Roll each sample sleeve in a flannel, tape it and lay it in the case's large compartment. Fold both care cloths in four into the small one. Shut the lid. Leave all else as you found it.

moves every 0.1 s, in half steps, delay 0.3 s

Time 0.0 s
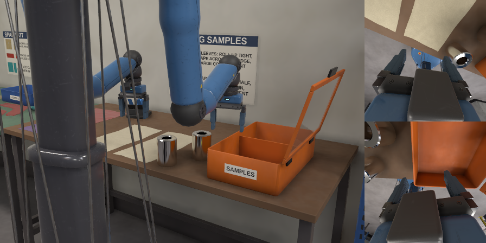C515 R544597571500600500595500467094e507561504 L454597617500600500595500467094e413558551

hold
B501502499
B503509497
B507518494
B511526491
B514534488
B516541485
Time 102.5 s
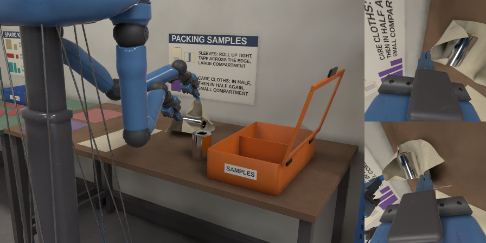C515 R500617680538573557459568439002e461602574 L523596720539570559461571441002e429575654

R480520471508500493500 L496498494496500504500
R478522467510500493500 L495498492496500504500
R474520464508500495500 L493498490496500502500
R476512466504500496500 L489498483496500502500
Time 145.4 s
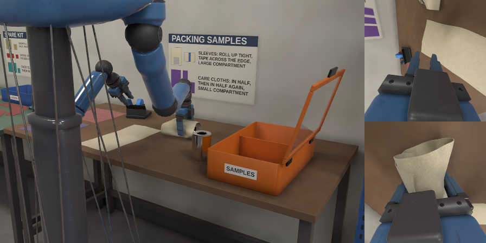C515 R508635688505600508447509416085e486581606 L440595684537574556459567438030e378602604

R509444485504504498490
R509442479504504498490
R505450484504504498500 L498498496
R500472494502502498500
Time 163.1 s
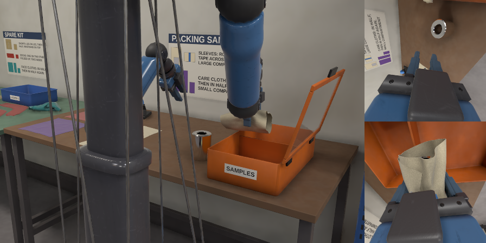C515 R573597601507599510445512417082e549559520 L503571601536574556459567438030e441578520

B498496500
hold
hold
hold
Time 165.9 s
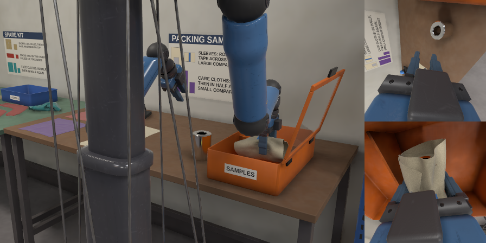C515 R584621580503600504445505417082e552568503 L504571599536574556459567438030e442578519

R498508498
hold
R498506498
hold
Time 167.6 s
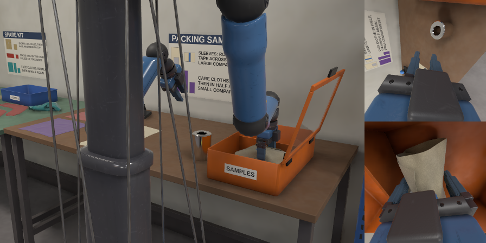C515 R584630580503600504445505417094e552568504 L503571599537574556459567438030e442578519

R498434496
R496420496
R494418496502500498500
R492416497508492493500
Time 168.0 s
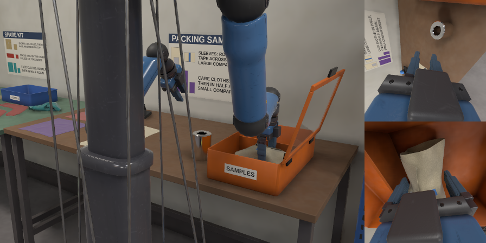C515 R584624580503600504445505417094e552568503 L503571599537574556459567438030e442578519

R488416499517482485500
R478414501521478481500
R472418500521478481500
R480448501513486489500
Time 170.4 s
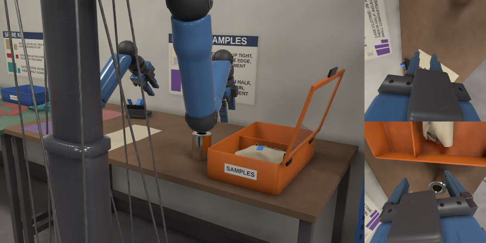C515 R547592607516596523462527412094e518571524 L472571626536574556459567438030e412578544

B508564500
B508564500
B508564500
B508563500
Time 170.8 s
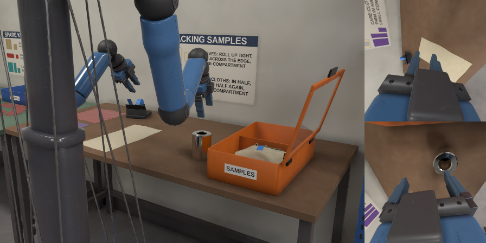C515 R525592625516596523462527412094e496571542 L450571645536574556459567438030e391578563

B508560501
B507558501
B507555500
B506551500
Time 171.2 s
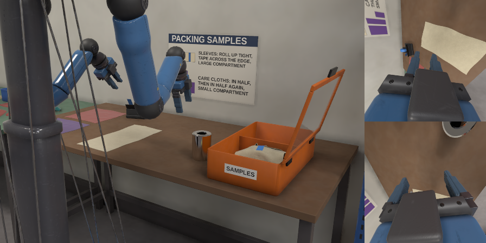C515 R503591644516596523462527412094e475571561 L428571664537574556459567438030e369578581

B506546500
B505542500
B505537500
B504532500
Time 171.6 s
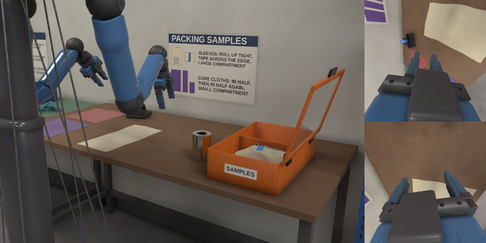C515 R484592660516596523462527411094e456571577 L409571680536574556459567438030e350578598

B503526500
B502519500
R502498496 B502513500
B501507500
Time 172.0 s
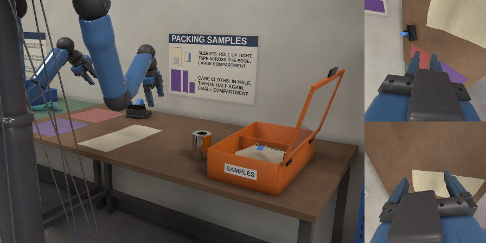C515 R472592670516596523462527411094e443571588 L397571690537574556459567438030e337578609

hold
hold
hold
hold
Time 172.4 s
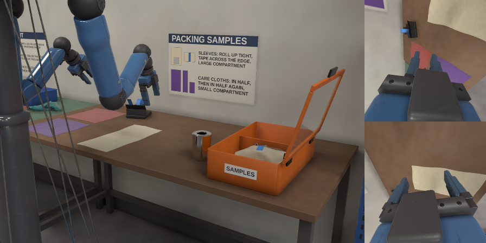C515 R468591674516596523462527411094e438571592 L393571693537574556459567438030e332578613

hold
hold
R508506495498494494500
R521514489497488490500
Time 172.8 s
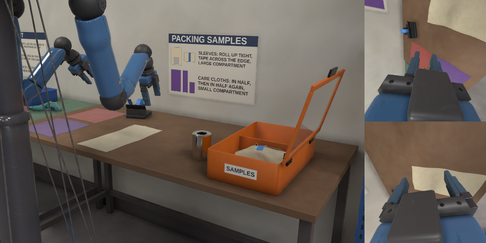C515 R469591673516596523462527412094e438571592 L394571693536574556459567438030e332578613

R525518486495484488500
R527520484493482484500
R529520482493482484500
R529520480491480481500
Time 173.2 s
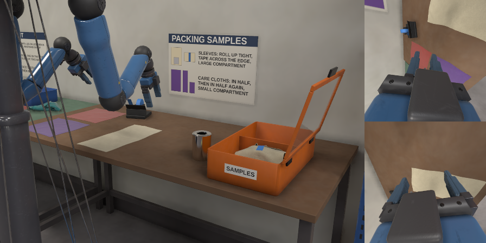C515 R472593672519596522469527409094e438572591 L394571693536574556459567438030e332578613

R529520478489478481500
R531520478489476481500
R532522474487474479500
R532522470485474477500
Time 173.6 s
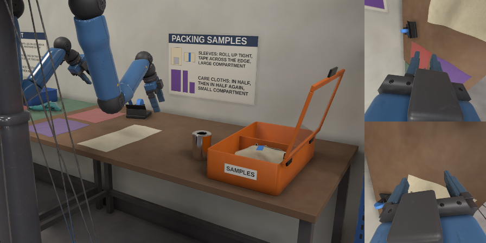C515 R478598668529594520487524404094e437573587 L394571693536574556459567438030e332578613

R532520468481472477500
R532518468479472477500
R530520466479470477500
R530520464477470477500
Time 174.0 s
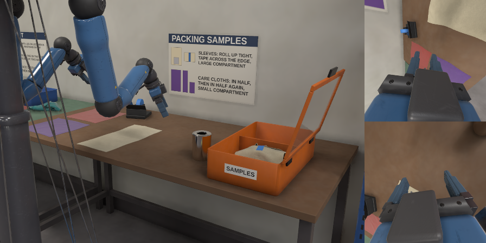C515 R485603662540590517510514401094e435575581 L394571693536574556459567438030e332578613

R528518462473468476500
R527516460471468476500
R525514457469468476500
R523514457467466476500
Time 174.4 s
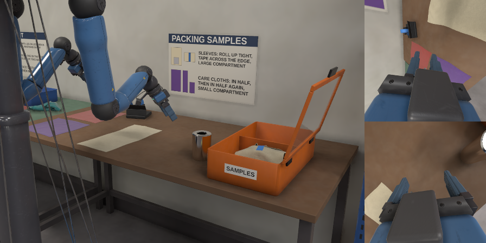C515 R492607654552584512534493406094e433577575 L394571693536574556459567438030e332578613

R521512457465466478500
R517510457461466478500
R515510457459466477500
R513510457459466479500
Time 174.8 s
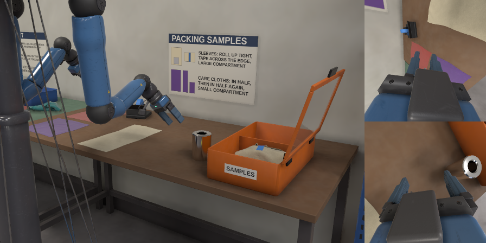C515 R498611645564576508553464423094e431578568 L394571693536574556459567438030e332578613

R511508459457466479500
R509506460455466479500
R509506460455466481500
R507506460455466481500
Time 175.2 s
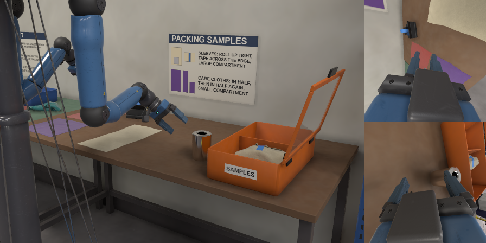C515 R501613635574567504561435455094e427578560 L394571693536574556459567438030e332578613

R504506462453468481500
R504504466451468483500
R506504470451470483500
R506504470451470483500
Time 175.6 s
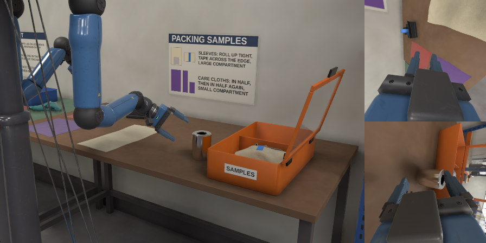C515 R503614626583556503556417498094e424578551 L394571693536574556459567438030e332578613

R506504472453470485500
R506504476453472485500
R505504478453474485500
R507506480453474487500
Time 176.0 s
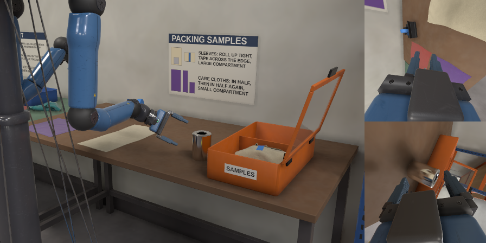C515 R504616619588546505541419542094e421577545 L394571693536574556459567438030e332578613

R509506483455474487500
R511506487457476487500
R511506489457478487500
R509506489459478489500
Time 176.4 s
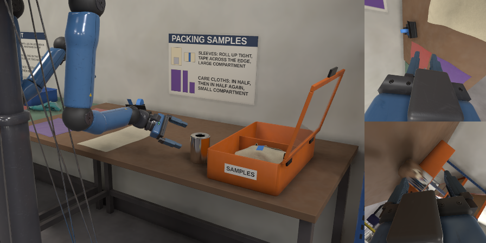C515 R505617615592539508520437575094e418576540 L394571693536574556459567438030e332578613

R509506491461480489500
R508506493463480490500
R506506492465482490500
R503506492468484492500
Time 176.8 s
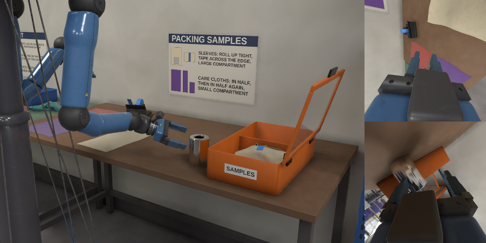C515 R508618612593534512501464593094e416575538 L394571693536574556459567438030e332578613

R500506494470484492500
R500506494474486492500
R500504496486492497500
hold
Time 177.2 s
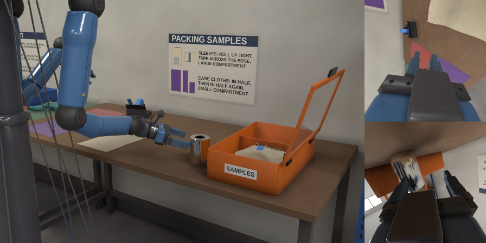C515 R508620611594531517486491599094e414575537 L394571693536574556459567438030e332578613

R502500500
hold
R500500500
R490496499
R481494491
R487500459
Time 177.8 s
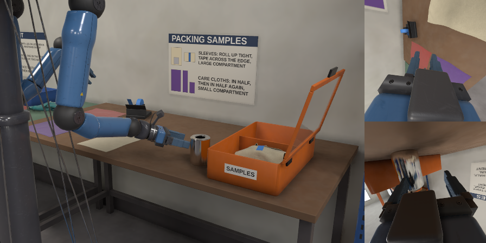C515 R508620610593531518481500598094e412574536 L394571693536574556459567438030e332578613

R502506432
R522510441
R538512468
R553516493
